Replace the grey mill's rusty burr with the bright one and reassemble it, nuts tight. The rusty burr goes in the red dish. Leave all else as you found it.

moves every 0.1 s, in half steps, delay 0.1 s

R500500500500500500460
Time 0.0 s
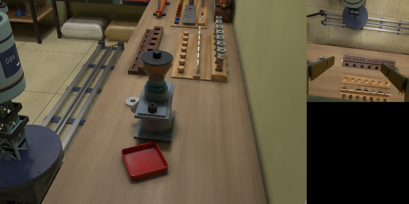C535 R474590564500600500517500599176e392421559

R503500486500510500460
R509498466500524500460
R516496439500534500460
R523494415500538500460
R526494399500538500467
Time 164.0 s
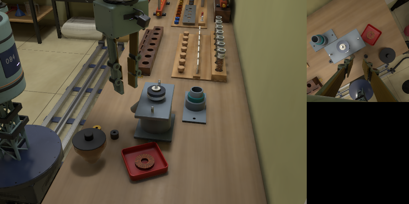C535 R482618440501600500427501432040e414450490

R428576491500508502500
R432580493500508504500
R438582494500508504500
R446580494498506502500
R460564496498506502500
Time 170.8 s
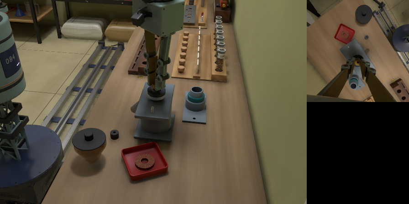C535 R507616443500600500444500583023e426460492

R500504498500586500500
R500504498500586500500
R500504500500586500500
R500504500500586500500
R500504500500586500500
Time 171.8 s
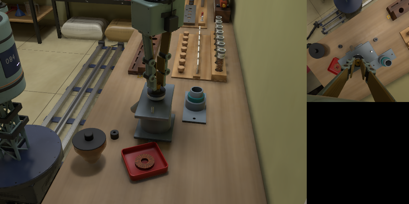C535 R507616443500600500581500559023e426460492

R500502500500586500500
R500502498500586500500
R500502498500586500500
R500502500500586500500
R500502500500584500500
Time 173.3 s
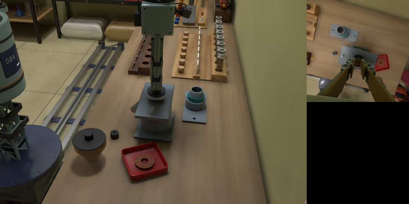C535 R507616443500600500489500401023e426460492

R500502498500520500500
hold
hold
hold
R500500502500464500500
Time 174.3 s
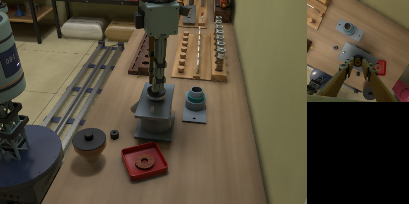C535 R507616443500600500528500404034e426460492

R500500500500414500500
R500500500500416500500
R500500500500416500500
R500500500500414500500
R500500500500414500500
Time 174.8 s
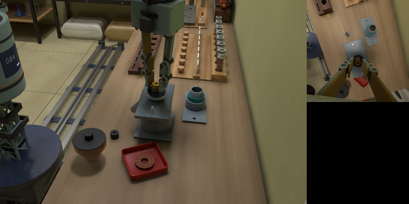C535 R507616443500600500587500451034e426460492

R500500500500416500500
R500500500500416500500
R500500500500414500500
R500500500500414500500
R500500500500416500500
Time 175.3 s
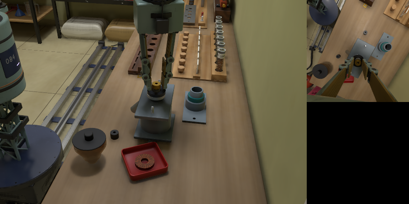C535 R507616443500600500597500526034e426460492

R500500500500416500500
R500500500500414500500
R500500500500414500500
R500500500500416500500
R500500500500416500500
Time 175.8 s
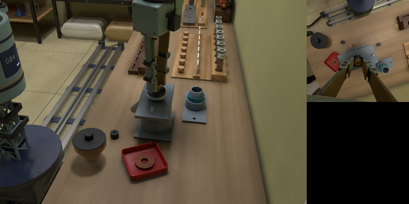C535 R507616443500600500551500586034e426460492

R500500500500416500500
R500500500500414500500
R500500500500414500500
R500500500500416500500
R500500500500416500500
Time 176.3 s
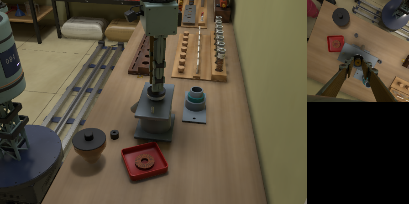C535 R507616443500600500477500597034e426460492

R500500500500414500500
R500500500500414500500
R500500500500416500500
R500500500500416500500
R500500500500414500500
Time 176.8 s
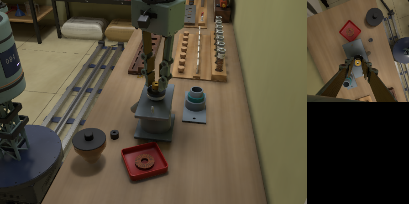C535 R507616443500600500416500554034e426460492

R500502500500414500500
R500502500500416500500
R500500500500416500500
R500498500500414500500
R500500500500414500500
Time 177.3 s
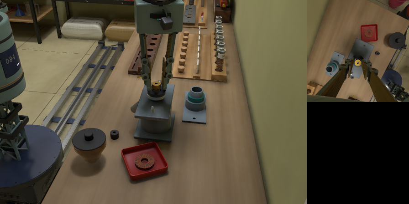C535 R507616443500600500402500480034e427460492

R500500500500416500500
R500500500500422500466
R500498500500450500500
R500500500500480500500
R500500502
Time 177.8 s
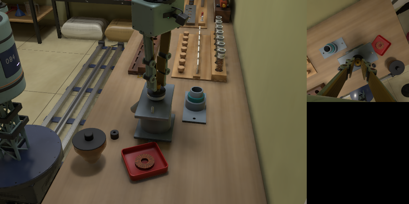C535 R507616443500600500431500427025e427460492

hold
hold
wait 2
R500500500500534500500
R500500500500570500500
R500500500500586500500
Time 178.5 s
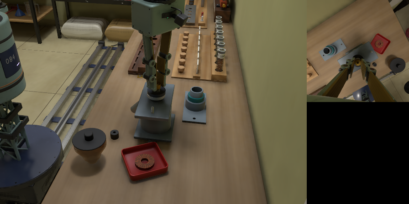C535 R507616443500600500421500439025e427460492

R500500502500586500500
R500500502500586500500
R500500502500586500500
R500500500500584500500
R500500500500584500500
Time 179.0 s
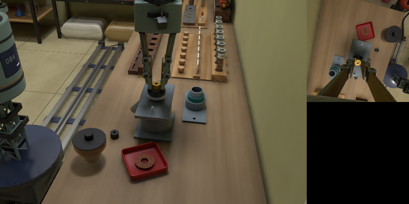C535 R507616443500600500401500512025e427460492

R500500502500584500500
R500500502500586500500
R500500502500586500500
R500498500500586500500
R500498500500584500500
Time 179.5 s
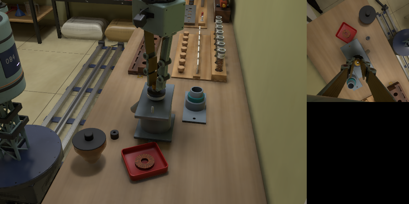C535 R507616443500600500437500578025e427460492

R500498502500584500500
R500498502500586500500
R500498502500586500500
R500498500500586500500
R500498500500584500500
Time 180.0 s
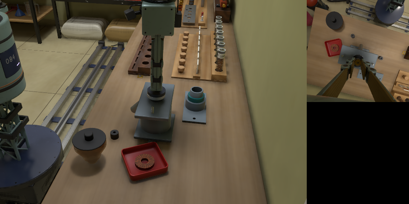C535 R507616443500600500509500600025e426460492

R500498500500584500500
R500498502500584500500
R500498502500584500500
R500498500500586500500
R500498500500586500500
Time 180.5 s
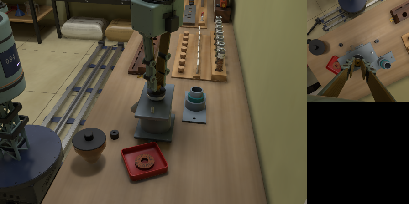C535 R507616443500600500575500566025e426460492

R500498500500586500500
R500498500500584500500
R500498500500584500500
R500498500500586502500
R500498500500586502500
